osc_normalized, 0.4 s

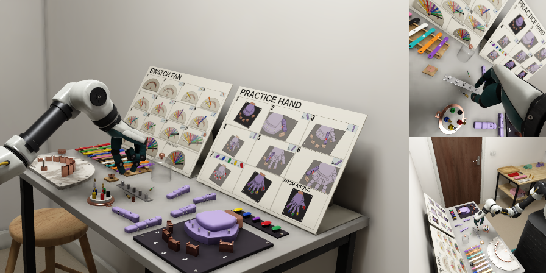R 500 -325 80, 0 0 -100, 99 -15 0, 6, tips 15 32 124, 16 62 125, 6 44 74, -10 40 66, -21 39 59. Base. Camera -199 -1371 509, 65 71 -26, 75 -66 5

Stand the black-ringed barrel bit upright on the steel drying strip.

[0.007, 0.001, -0.028, 0.008, 0.005, -0.002, 0.87, 0.000, 0.000, 0.000, 0.000, 0.000, 0.000, 0.000, 0.000, 0.000, 0.000, 0.000, 0.000, 0.000, 0.000, 0.000, 0.000, 0.000, 0.000]
